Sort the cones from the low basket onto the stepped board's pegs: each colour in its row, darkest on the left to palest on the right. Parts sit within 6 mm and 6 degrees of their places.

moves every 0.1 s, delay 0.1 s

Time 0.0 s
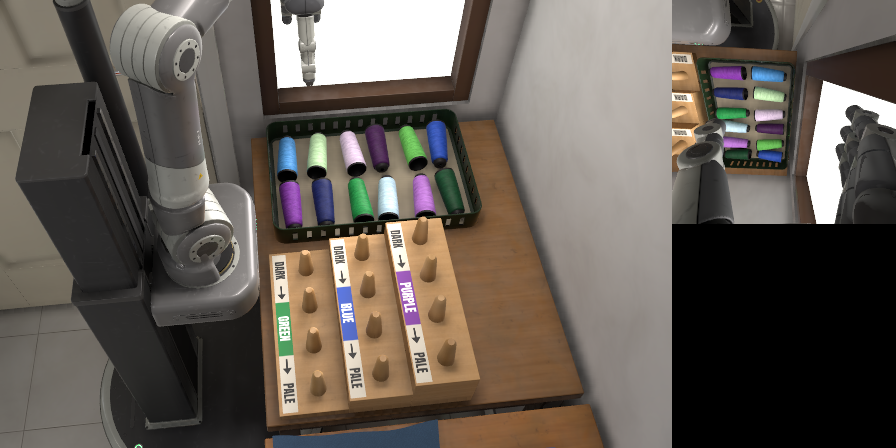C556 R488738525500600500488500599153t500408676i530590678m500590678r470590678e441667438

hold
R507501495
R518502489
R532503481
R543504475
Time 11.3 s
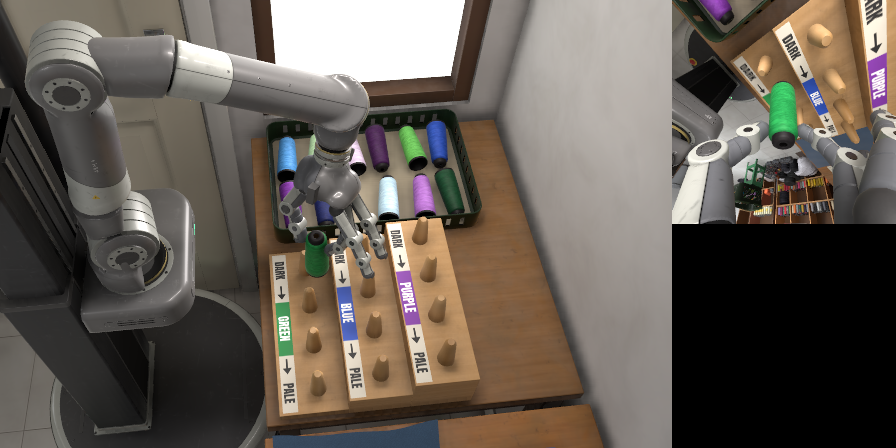C556 R495764421485595472588500453036t500468676i530614665m500527678r470614665e412667428

R498500495
hold
hold
hold
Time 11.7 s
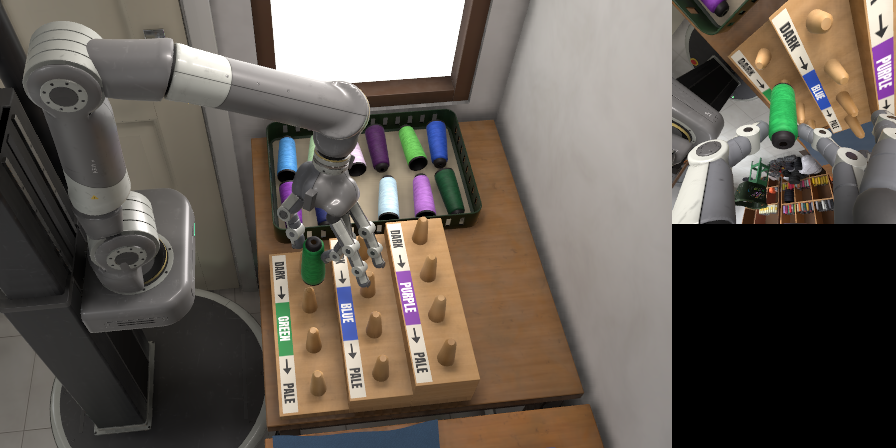C556 R494764420484595471588500452036t500468676i530615664m500527678r470614665e412667427

R498501495t500504499m500495499
R495502489499500499500t500505499i500496503m500494499r500497502
R493503487i500495504r500494504
R493503488499500499500i500494504m500493498r500493505
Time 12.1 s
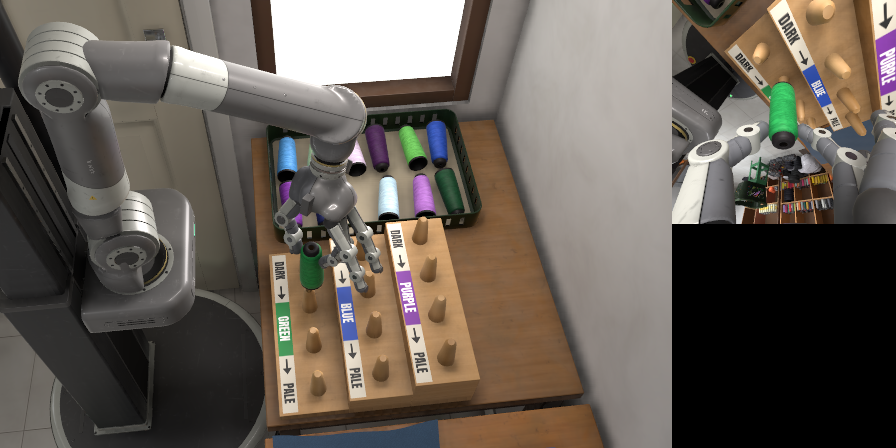C556 R492765416485594471588499452035t500469676i530612666m500527678r470612667e410667427

R496507493t500505499i500493505r500493505
R499512499499500500500i500493504r500494503
R501518501r500496502
R501523501499500500500
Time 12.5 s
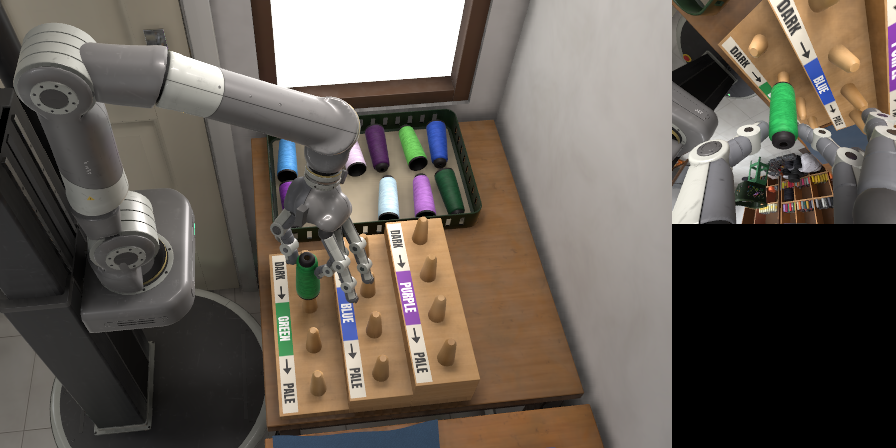C556 R492770414485594469588498452035t500469676i530605671m500527678r470604672e411667427

R500528500499500500500
R500531501i500499501r500499501
R500525501
R500516500
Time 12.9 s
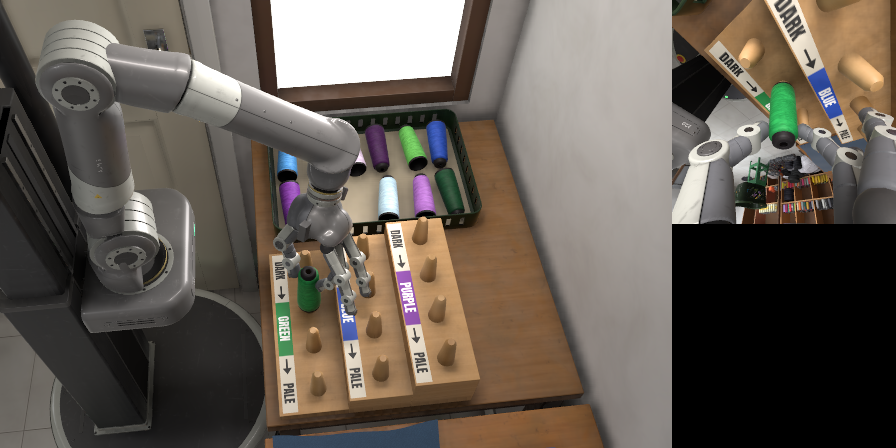C556 R492783415485594468588498452035t500469676i530604672m500527678r470603672e418667429

R500507500
hold
hold
R500501499
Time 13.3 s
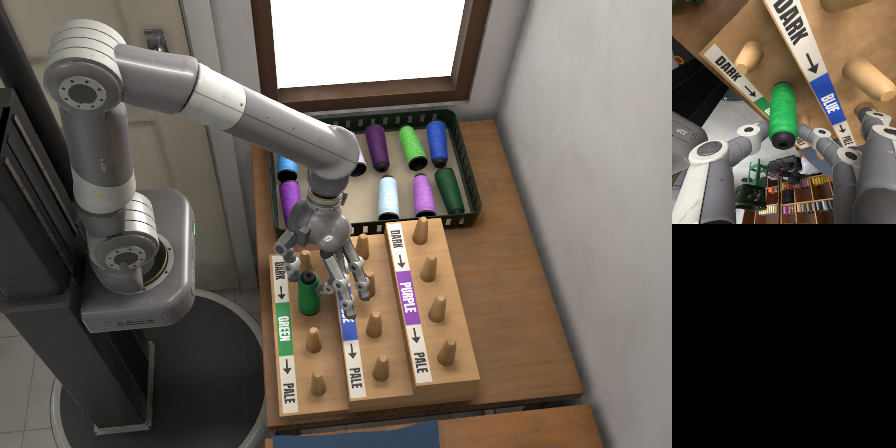C556 R492784415485594468588498452035t500469676i530603672m500527678r470603672e418668429

Rt500504499m500495499
R500500500t500501500m500498500
R500497500t500499500m500501500
R500486500t500498500m500502500
R502475504501499499500t500496500m500503500
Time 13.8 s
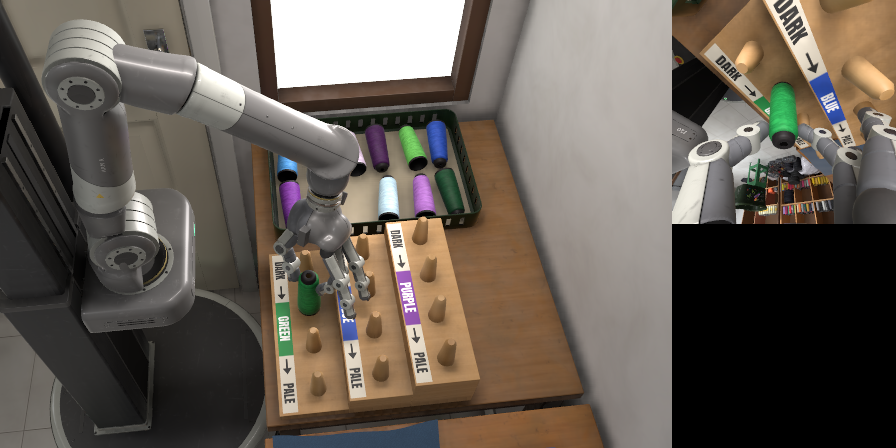C556 R492783415485594468588498452037t500468676i530603672m500528679r470603672e418668429

R510474520504496497500t500495500m500504500
R520479536506494495500t500488500i500510493m500512500r500511493
R526487546508492494500t500489500i500516489m500513500r500516489
R527492550509490494500i500516489r500516489
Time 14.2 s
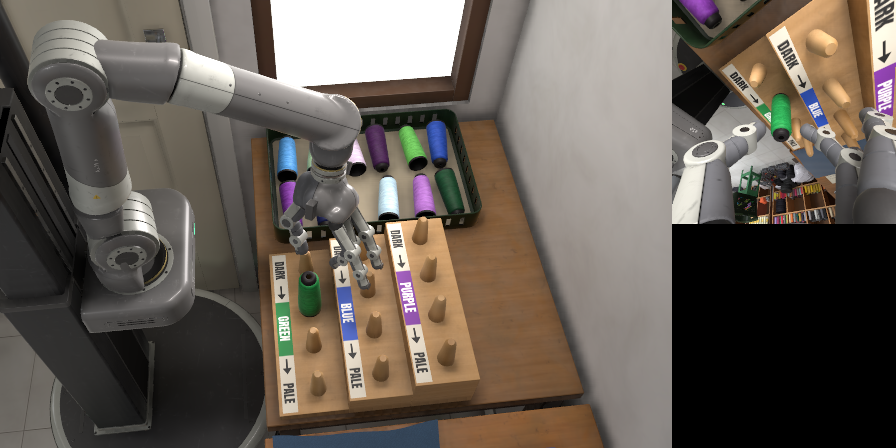C556 R498773426493596474591495458051t500461676i530607670m500535679r470607670e414667428

R527495551510490494500i500511492r500512491
R528496552511490494500i500508494r500508494
R529500551511490494500r500505496
R528506550512489494500t500499500
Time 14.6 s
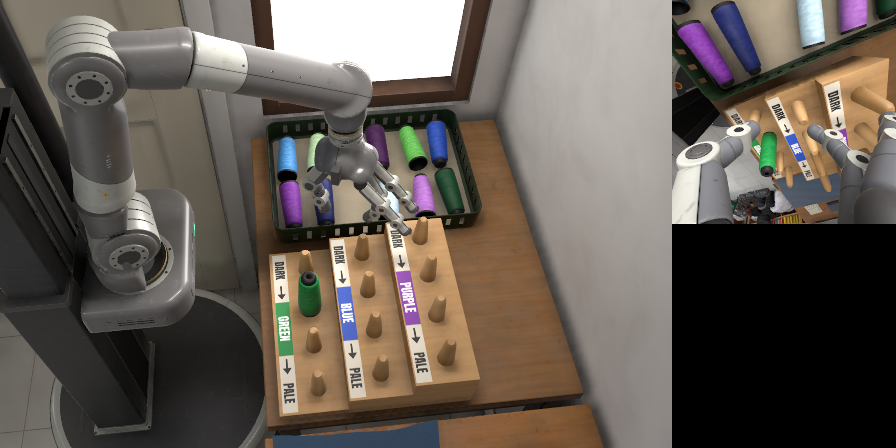C556 R512771452505599490596492473064t500455676i530624658m500543678r470624658e420668432

R528514548512489494500i500501499r500501499
R527521547512489494500
R525530543513489494500
R522534538512489495500i500502498
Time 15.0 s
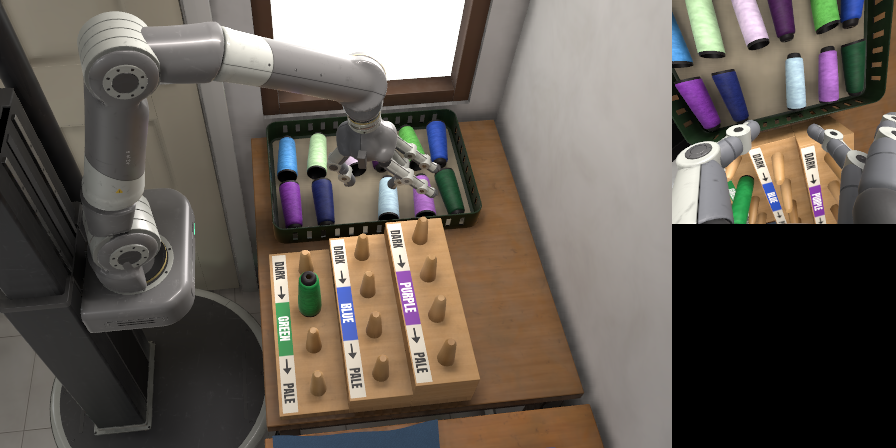C556 R523778471512599506598489487065t500455676i530623658m500543678r470623658e428669436

R518531530510491496500r500502498
R514526522508494497500
R508517513506496498500
R504510506504498499500r500503497
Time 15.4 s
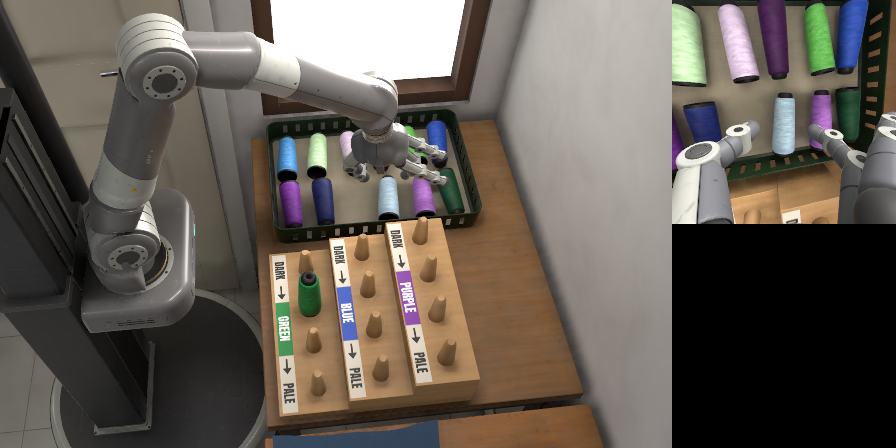C556 R531791484515597521599485498065t500455676i530623659m500543678r470623659e441674440

R502505502
hold
hold
hold
R501509501501500499500t500505500i500502498m500495500r500502498
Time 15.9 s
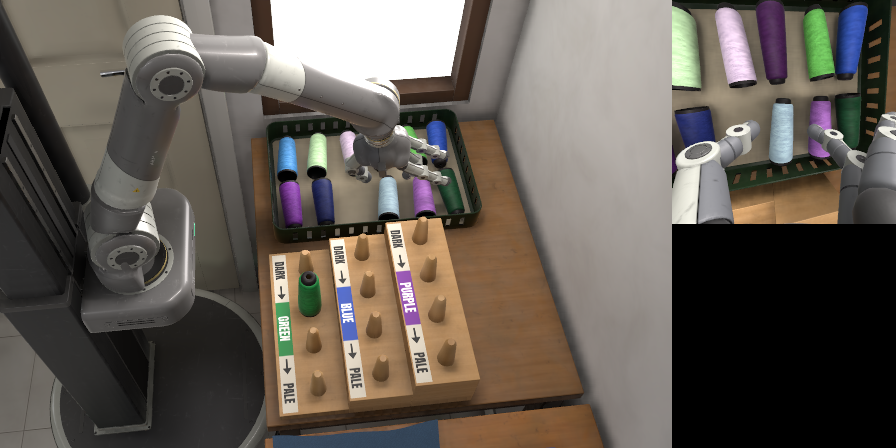C556 R531792485515596523599485498065t500455676i530623659m500543678r470622659e442674440

R503518503502500500500
R504521504t500505500m500495500
R504520504501500500500t500505500m500494500
R503517503t500505500
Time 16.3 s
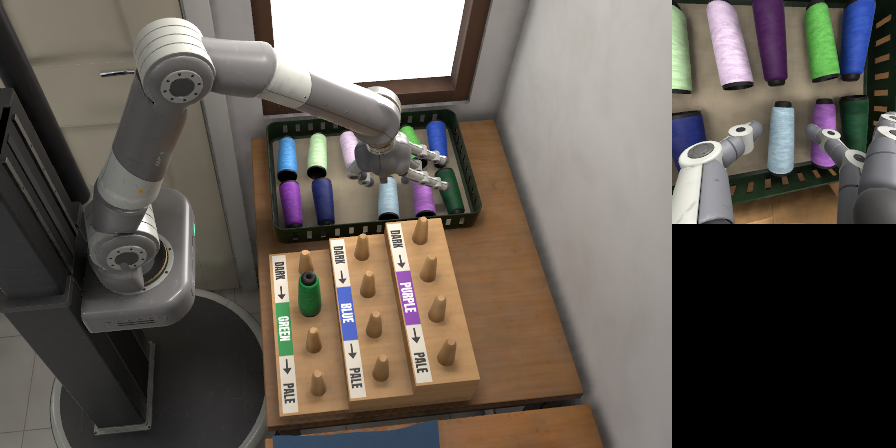C556 R532799486515596525599485498057t500459676i530622659m500539678r470622660e446676441

R502515503t500507499i500501499m500489498r500502498
R502513503t500503500i500503497m500498500r500503497
R501510503r500505496
R501506502i500504496
